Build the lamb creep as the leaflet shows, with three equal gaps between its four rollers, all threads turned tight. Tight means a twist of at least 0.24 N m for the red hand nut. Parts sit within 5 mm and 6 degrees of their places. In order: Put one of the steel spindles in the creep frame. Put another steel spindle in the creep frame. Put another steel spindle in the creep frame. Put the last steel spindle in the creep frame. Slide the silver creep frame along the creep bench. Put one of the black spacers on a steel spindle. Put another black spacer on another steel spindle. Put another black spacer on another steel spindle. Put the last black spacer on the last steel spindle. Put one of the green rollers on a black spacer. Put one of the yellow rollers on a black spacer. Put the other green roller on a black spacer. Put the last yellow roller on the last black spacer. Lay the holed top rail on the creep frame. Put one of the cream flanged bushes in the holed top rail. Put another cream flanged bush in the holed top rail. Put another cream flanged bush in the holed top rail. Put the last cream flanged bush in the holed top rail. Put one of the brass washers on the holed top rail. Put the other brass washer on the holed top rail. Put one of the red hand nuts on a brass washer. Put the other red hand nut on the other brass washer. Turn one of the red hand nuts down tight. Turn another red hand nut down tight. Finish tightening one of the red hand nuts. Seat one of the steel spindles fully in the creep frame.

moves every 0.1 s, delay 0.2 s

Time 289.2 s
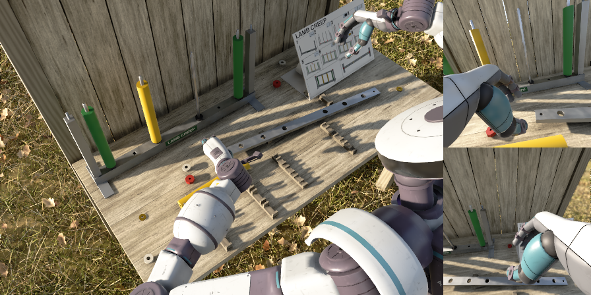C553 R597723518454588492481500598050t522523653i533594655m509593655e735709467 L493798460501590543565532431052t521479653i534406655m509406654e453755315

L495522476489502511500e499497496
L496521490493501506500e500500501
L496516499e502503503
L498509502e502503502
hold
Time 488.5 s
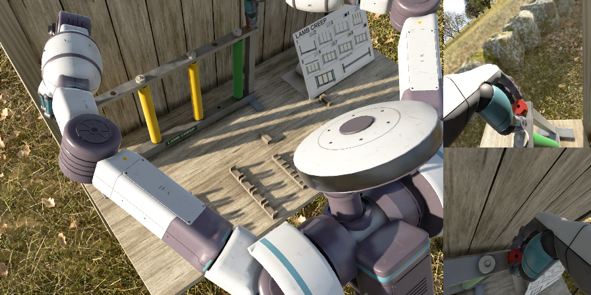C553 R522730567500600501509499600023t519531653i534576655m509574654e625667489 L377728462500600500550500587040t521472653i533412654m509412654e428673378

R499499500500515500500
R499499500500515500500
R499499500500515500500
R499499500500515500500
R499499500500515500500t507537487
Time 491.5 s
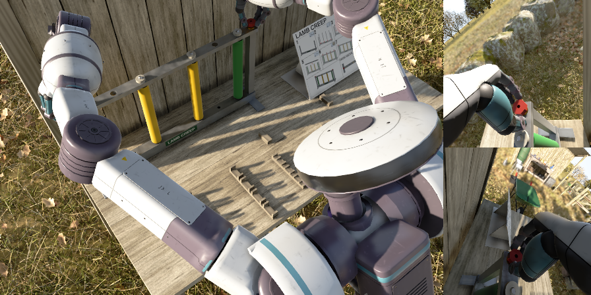C553 R522730565500600501597500525023t520531653i534576655m509574654e585671489 L377728462500600500550500587040t521472653i533412654m509412654e428673378

R500499502501514500500
R500499502501509500500
hold
hold
L500500500t500498500i500501500m500501500
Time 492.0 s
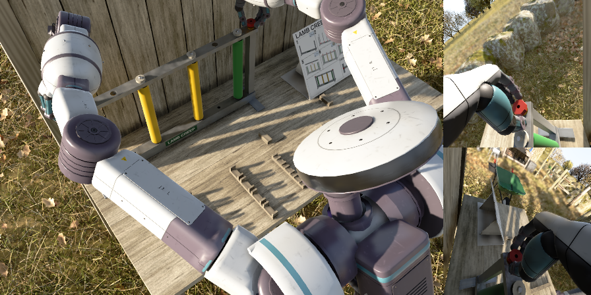C553 R522730565500600501600500505023t520531653i534576655m509574654e580674488 L377728462500600500550500587040t521472653i533412654m509412654e428673378

L500500500500501500500t500494500i500505500m500504500
L499500499500502500500m500504500
L499500499500503500500t500495500i500505500m500504500
Rt509538486i496480492m498483492 L499501499500507500500t500496500i500505500m500504500
L499501500500513500500t500500499i500505500m500504500
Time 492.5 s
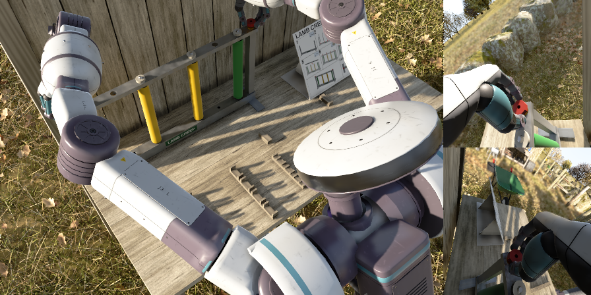C553 R522730565500600501600500505023t520531653i534576655m509574654e580674488 L377728461500600500552500585031t522468654i533416655m509416654e427672377

L499500500500522500500t500501500i500499500m500504500
L499500501500531500500m500504500e487487467
L499500501501542500500m500504500
L499500501501550500500t500498500i500502500m500499500e479489445
Rt506537487m500485493 L499499501501555500500t500493498i500505499m500501499
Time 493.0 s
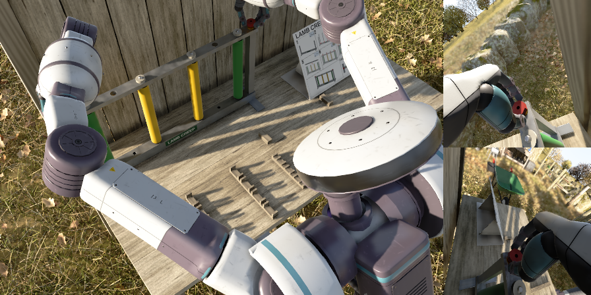C553 R522730565500600501600500505023t522532653i533577655m507573654e580674488 L376729461500600500589500545029t522468654i534416655m509422654e422668363

L500500502501556500500t501488497i499507498m500504498e479503441
L500500503501556499500t501485496i499508498m500507497
L501500503501554499500t501487497e483516451
L501499503502550499500
L501499503502546499500t503487497e490517469
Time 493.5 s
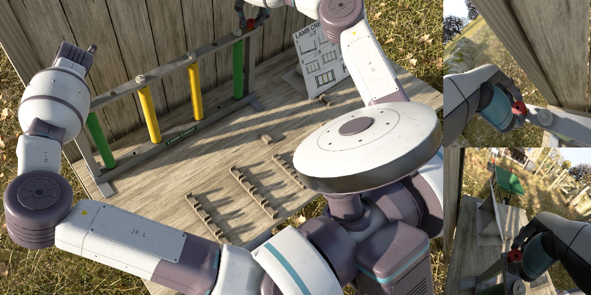C553 R522730565500600501600500505023t522532653i533578655m507573654e580674488 L376729461499600499587500451026t520466653i534419654m509421654e412670336

Rt504537487i498478492 L501499503501542499500
L502499503501539499500
L502499503501538499500
L503499503501538499500
L503499503500538499500e495532513
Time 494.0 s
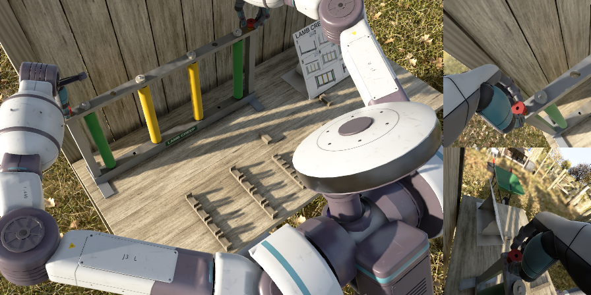C553 R522730565500600501600500505023t522532653i534577655m507573654e580674488 L376729462499600500538500407026t520466653i534419654m509421654e408680326

Re498499500 L503499503500539499500e496542522
L503499503500542499500e500540533
L504500502499544499500
L505500502499546499500
L505500502499548499500
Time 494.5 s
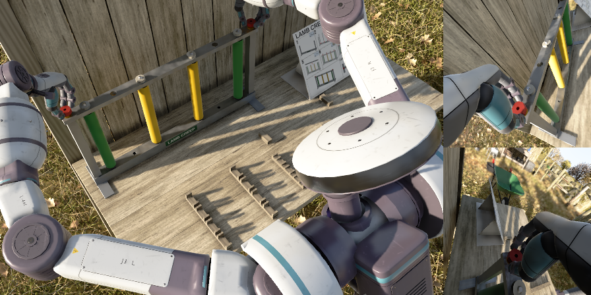C553 R522730565500600501600500505023t521532653i534577655m507573654e580674488 L376728462498600501459501409026t521467653i534420654m509422654e407697337

L505500501498547499500
L505499501498532499500
hold
Li499503499m500504499
hold
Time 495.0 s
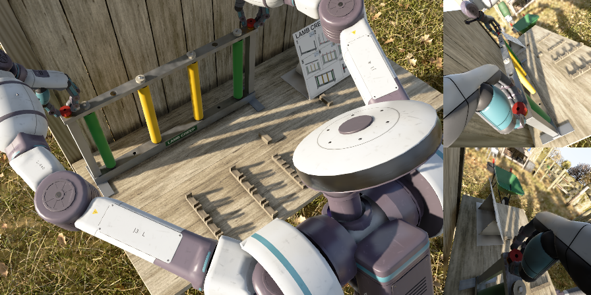C553 R522730565500600501600500505023t521532653i534577655m507573655e580673488 L376728462499600502418501442026t521468653i533420654m509423653e414697362

Rt504530491i497483494m500487494 Lt502488497m500503499
Rt501512498i499493498m500495498 Lt501495499i500501499m500501499
R500499502500499500500t500499500i500501500m500501500 L503500501t500501500i501500500m500500499
R499499502500498500500 L502500500499498500500i500499500m500499500
R499500502500497500500i500501500 L501500500499497500500m500499500
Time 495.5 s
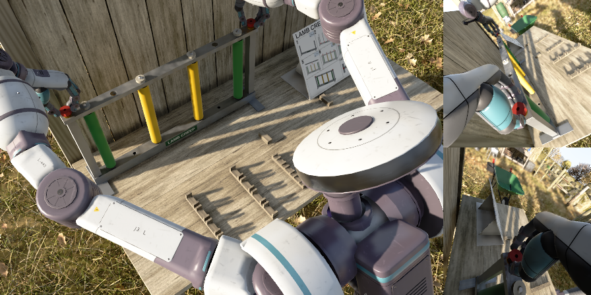C553 R522730565500600501600500506026t520530653i535578655m507575655e579674488 L376728463499600502418500442029t521471653i534420654m508422653e415697362

R499500502500491500500t501500500m500500499 L500500499499491499500t500499499i500498500m500498500
R499500501500484500500t501498500i500502500m500502500 L500501499499483499500t500501500i500497500m500497500e489501473
R500500500500481501500t501495499i500507499m500507499 L499500498500470500500t501504499i500494500m500492500
R500499500500480501500t501493500i499511499m501514499e523487501 L500499498500459500500t501504500m500492501
R500498500501481501500t500497500i499509499m502514499 L501499498501455500500t501502500i500496501
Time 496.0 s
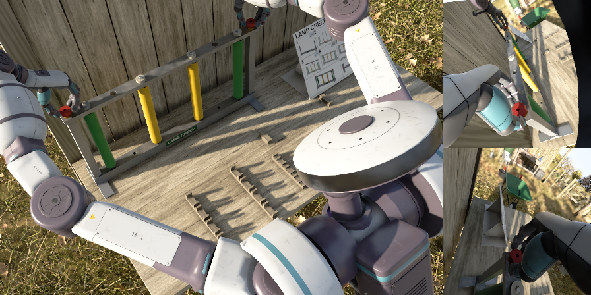C553 R522731566500600500596500528035t521527653i535583655m507580655e585671489 L376728463499600500441499419037t521473653i533415654m509416653e411697351

R500498499501483500500t500501501i499503500m502507500 L501500499501456500500t500498501
R501501500500484500500t500503500m501500500 L501502499501457500500t500498500m501499500e493493460
R501501501500484500500t500503500e518494501 L501501501502459500500t500498500
R501501501500484501500i500499500 L501501500501460500500
R500497500500484501500 L501497500501460500500m500499500
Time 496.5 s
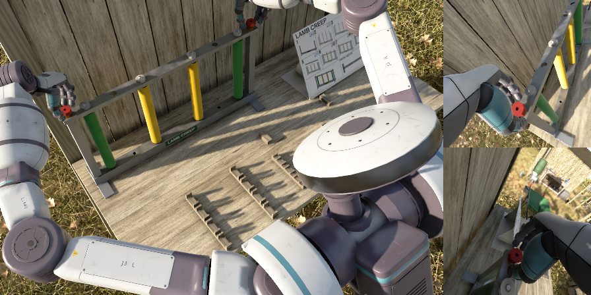C553 R521730566500600501583499556042t521527653i533589654m509589654e595668489 L377729462500600500514500401040t522473653i533412655m509412654e406694329

R501502500500484500500 L501502498500460500500
R500500501500484500500 L500501500500459501500
R500500501500484501500 L500501501500456501500i500499500
R500501500500482501500e522495499 L500500501500453501500
R500500500500481501500 L500499501500451501500
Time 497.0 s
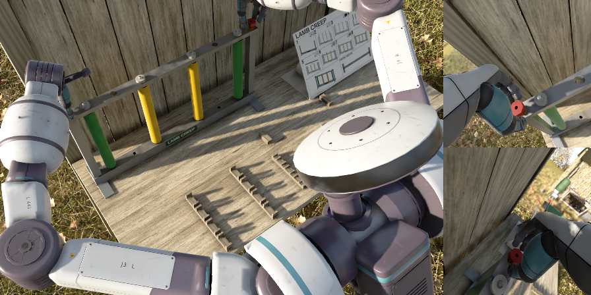C553 R521730566500600501563499578041t521527653i533588654m509589654e605666489 L377729462501600501577500437041t522473653i533412655m509412654e407688328

R501499500500480500500 L501500500499449501500
R501500500500480500500 L500501500498447501500e514490552
R500501501500479501500 L500500501498446501500
R500501501500479501500 L500499502498446501500e521494558
R501500500499479501500e515500501 L501501501498446500500e527485559
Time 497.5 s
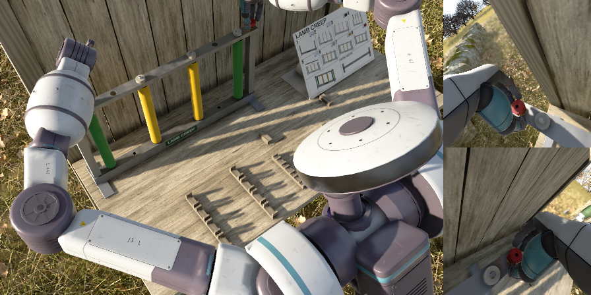C553 R521730565500600501534499594041t521527653i533588654m509589654e617665489 L377729462501600502599499513041t522473653i533411655m509412654e412684349

R500499500500479501500 L501501500498447500500e533473560
R501501499500480501500 L500501499497447501500e540473560
R501497500500486501500 L500494500498461501500e532481545
L501496500499482501500e516492523
R500500500500498501500
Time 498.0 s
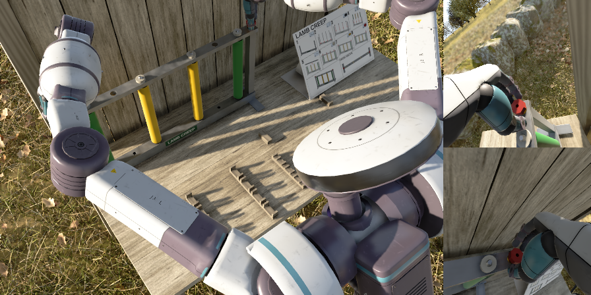C553 R522730566500600501500499600041t521527653i533588654m509589654e627666489 L377729462500600501553499585041t522473653i534411655m509411654e426675376

hold
R499499499500500500500
hold
hold
L500501501
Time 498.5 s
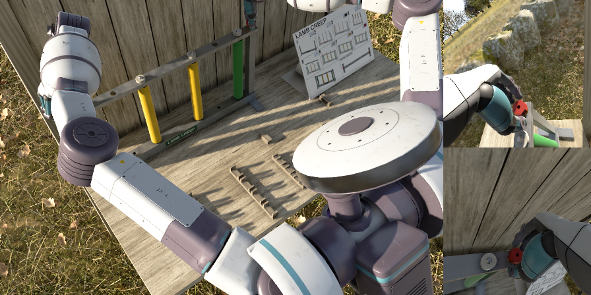C553 R522730565500600500499500600041t521527653i533588654m509589654e627667489 L377728462500600501550499587041t522473653i534411655m509411654e427674377

R501501501
hold
R500500501
hold
hold
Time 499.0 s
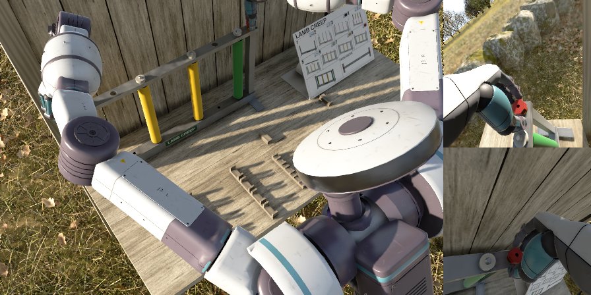C553 R522730566500600500499500600041t521527653i533588654m509589654e627667489 L377728462500600501550499587041t522473653i534411655m509411654e427674378

R500500501t500502500i500498500m500499500
Rt500504500i500496500m500496500
R500500502t500504500i500496500
Rt500499500i500496500m500496500
Rt500499500i500496500m500496500
Ri500496500m500496500
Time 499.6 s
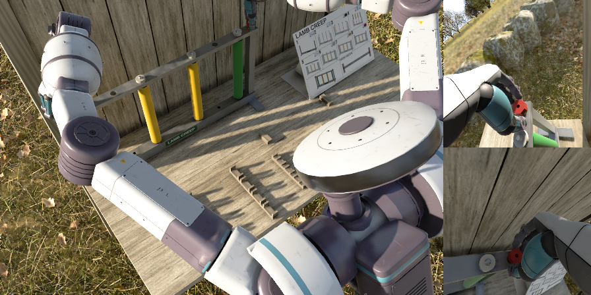C553 R522730566500600500499500600035t521528653i533584654m509584654e627667489 L377728462500600501550499587041t522473653i534411655m509411654e427674378

Ri500496500m500496500
Ri500496500m500496500
Ri500496500m500496500
Ri500495500m500496500
Ri500501500m500496500
Ri500501500m500496501
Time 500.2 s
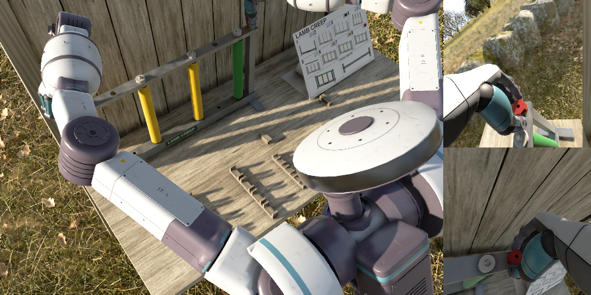C553 R522730567500600500499500600029t521527653i534577655m509577654e627667489 L377728462500600501550499587041t522473653i534411655m509411654e427674378

Rm500496501
R499499499t501508499i500496499m500499499
Rt501517497i499492498m500495497
Rt502524495i498489497m499491495
Rt502526493i498488496m499489494
Rt503526493i498487496m499488494
R500499500500501500500t503527492i498485495m499486494
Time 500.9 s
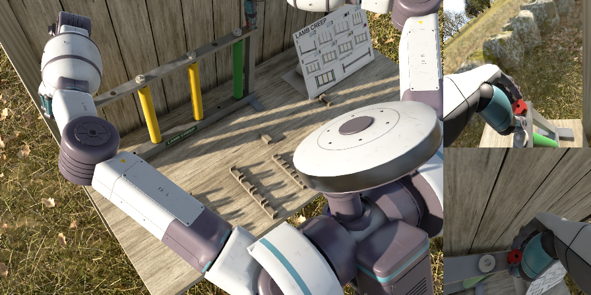C553 R522730566500600500499500600024t520531653i534577654m509575654e627667489 L377728462500600501550499587041t522473653i534411655m509411654e427674378

R500499500500503500500t504531491i498483495m499485494
R500499500500507500500t504530491i498484495
R500499500500511500500t504527492i498485495m499487494
R500500500500514500500t504531490i497484494m499485493
R500500500500515499500t505535489i497483494m499484492
R500499500500515499500t505538487i496481493m499482491
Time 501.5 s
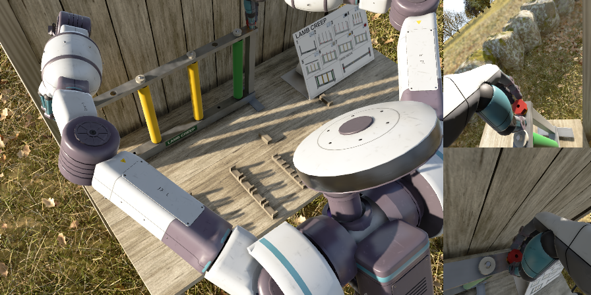C553 R522730566499600500510500599024t520531653i534576655m508574654e624667489 L377728462500600501550499587041t522473653i534411655m509411654e427674378

R500499500500514499500
R500500500500514500500
R500499500500515500500t505535488i498482494m500484492 L500500500
R500499500500515499500t505536487i498481493e482495499
R500500500500514499500t506538487m500483492
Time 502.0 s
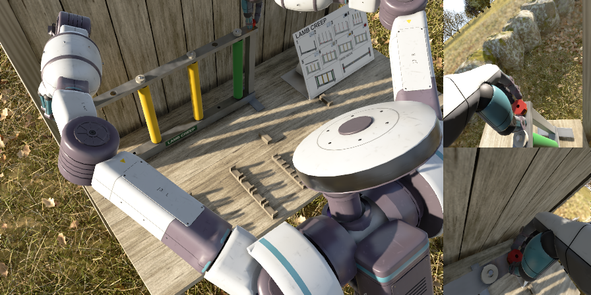C553 R522730566499600500538500592023t520531653i533576655m508573654e616666490 L377728462500600501550499587041t522473653i534411655m509411654e427674378

R500499500500514499500
R500499500500515500500i496481493m499483491
R499500501500515500500
R500499501500515499500
R500499501500515499500
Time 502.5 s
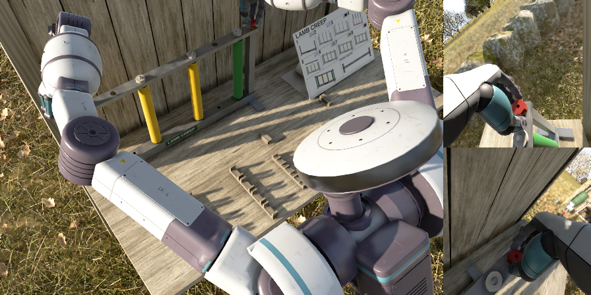C553 R522730566499600501559500581023t521531653i534576655m508574654e608665490 L377729462500600501550499587041t522473653i534411655m509411654e427674378

R500500501500515500500e481499499
R500499501500511500500
hold
hold
R500499501500502499500
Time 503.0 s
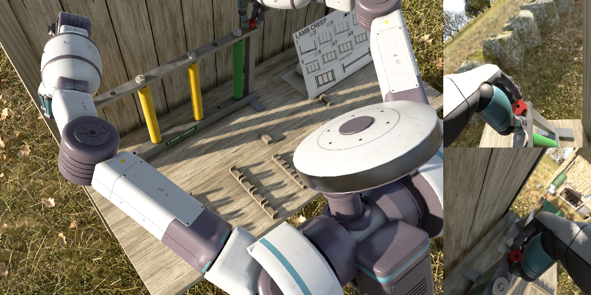C553 R522730566499600501575500566023t520531653i533576655m507573654e601666489 L377729462500600501550499587041t522473653i534411655m509411654e427674378

R500500501500505500500
R500500501500509500500
R500499501500512500500
R500499501500514499500
R500499501500515499500
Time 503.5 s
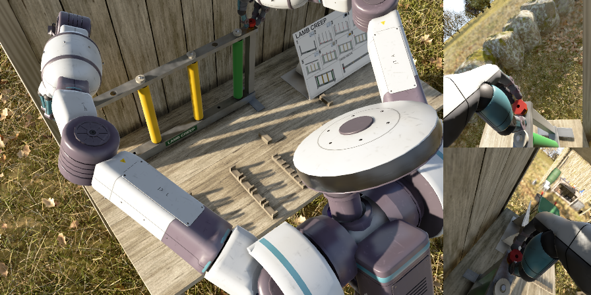C553 R522730566499600501583500557023t520531653i533576655m507573654e597667489 L377728462500600501550499587041t522473653i534411655m509411654e427674378

R500499501500515500500
R500499501500515500500
R500499501500515500500
R500499501500515500500e481504498
R500499501500515500500
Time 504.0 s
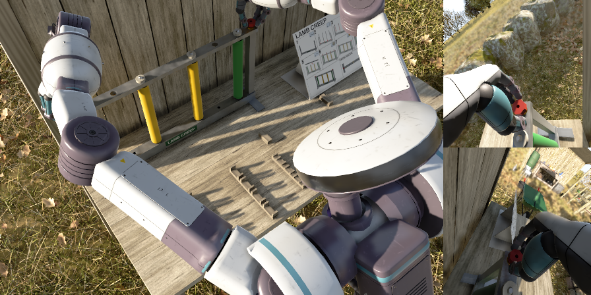C553 R522730566499600501594500535023t520531653i533576655m507574654e589670489 L377728462500600501550499587041t522473653i534411655m509411654e427674378

R500499501500515499500
R500499501500515499500
R500499501500514500500
R501499502500509500500
hold
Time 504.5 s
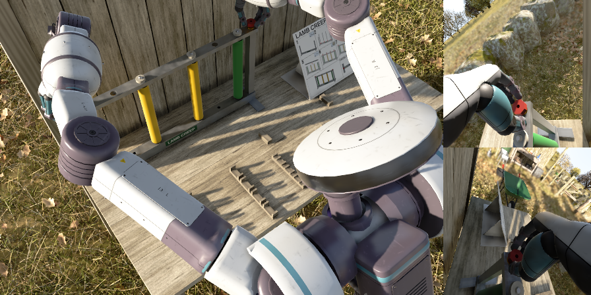C553 R522730565500600501600500507023t520531653i533576655m507574654e580673488 L377728462500600501550499587041t522473653i534411655m509411654e427674378

hold
Lt500498500i500503500m500501500
L500500500500501500500t500495500i500506500m500504500e501495500
L499500499500502500500i500506500e501492499
L499500499500504500500t500496500i500506499m500504500e501490497
